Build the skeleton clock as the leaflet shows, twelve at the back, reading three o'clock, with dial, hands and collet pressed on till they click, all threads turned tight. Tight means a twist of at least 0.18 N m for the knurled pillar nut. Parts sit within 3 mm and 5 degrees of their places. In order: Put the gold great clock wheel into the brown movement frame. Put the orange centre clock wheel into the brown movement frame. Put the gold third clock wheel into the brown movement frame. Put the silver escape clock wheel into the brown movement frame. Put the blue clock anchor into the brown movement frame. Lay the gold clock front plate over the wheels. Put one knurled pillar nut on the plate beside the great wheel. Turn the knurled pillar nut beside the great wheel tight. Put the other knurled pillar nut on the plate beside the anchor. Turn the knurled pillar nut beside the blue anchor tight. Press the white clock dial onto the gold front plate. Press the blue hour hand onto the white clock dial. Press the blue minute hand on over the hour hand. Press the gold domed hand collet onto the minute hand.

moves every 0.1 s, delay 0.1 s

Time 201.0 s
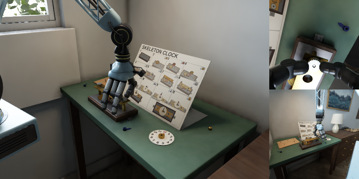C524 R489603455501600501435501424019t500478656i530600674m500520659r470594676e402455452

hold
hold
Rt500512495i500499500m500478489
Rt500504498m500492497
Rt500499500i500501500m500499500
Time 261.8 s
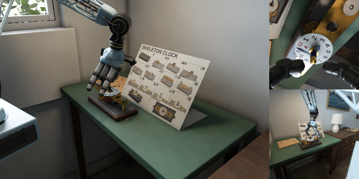C524 R470593478477597510461501408035t500470658i530623658m500527660r470623658e381477474

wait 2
Ri500501500
hold
R500496500
R500488500
R504482498499500498500
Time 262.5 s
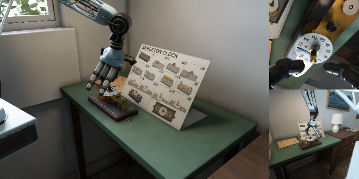C524 R470591478477597510461501408035t500470658i530625657m500528660r470624657e380476473

R512479494497500494500
R517477490496500490500
R516474484494500487500e474501498
R508474479493500485500e463504498
R497478477493500484500e451506495
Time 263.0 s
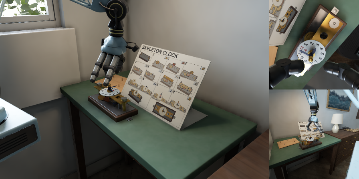C524 R477578471496600502462501408035t500470658i530625657m500528660r470624657e369475471

R488482477493500484500
R482486478493501484500
R478489481493501485500
R474491482492500485500
R472493482492500485500
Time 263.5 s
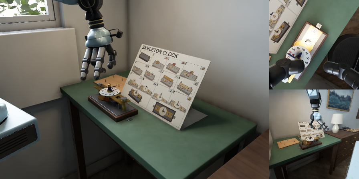C524 R469570460524597491461501408035t500470658i530625657m500528660r470624657e338483466

R469495482492500485500
R467497480493500485500
R463499479494500488500
R461502480496501493500e445544477
R468505482497501497500e461540484
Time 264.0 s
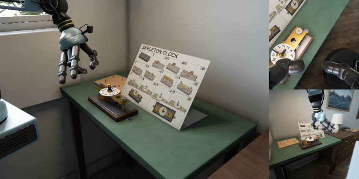C524 R451568449545587482462501408035t500470658i530625657m500528660r470624657e304505455

R477508486e475528489
R489506492
hold
R500501500
hold
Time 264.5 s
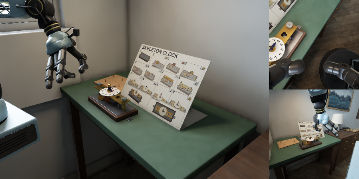C524 R445571446546587481461500408035t500470658i530625657m500528660r470624657e297512451

R500500500500500500500
hold
hold
hold
hold
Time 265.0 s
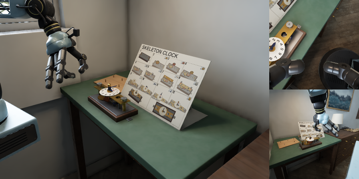C524 R444571446546587481461500408035t500470658i530625657m500528660r470624657e297512451

hold
hold
hold
hold
hold
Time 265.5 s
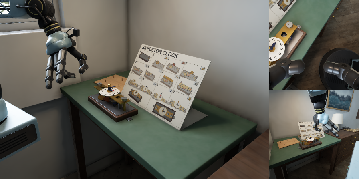C524 R444571446546587481461500408035t500470658i530625657m500528660r470624657e297512451

done
